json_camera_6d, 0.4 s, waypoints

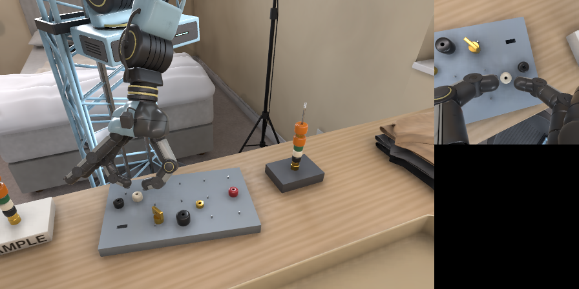R -167 88 609, -9 99 7, -99 -10 6, 21, tips 0 -24 158, 30 123 158, 0 21 160, -30 125 157. Camera 466, -2 -83 -56
{"arm": {"position": [-0.167, 0.088, 0.609], "rotation": [-0.066, 0.066, -0.996, -0.994, -0.095, 0.060], "gripper": 0.021, "thumb": [0.000, -0.024, 0.158], "index": [0.030, 0.123, 0.158], "middle": [0.000, 0.021, 0.160], "ring": [-0.030, 0.125, 0.157]}}

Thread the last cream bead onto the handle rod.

{"arm": {"position": [-0.167, 0.097, 0.615], "rotation": [-0.065, 0.066, -0.996, -0.994, -0.096, 0.059], "gripper": 0.021, "thumb": [0.000, -0.023, 0.158], "index": [0.030, 0.125, 0.156], "middle": [0.000, 0.021, 0.160], "ring": [-0.030, 0.126, 0.156]}}
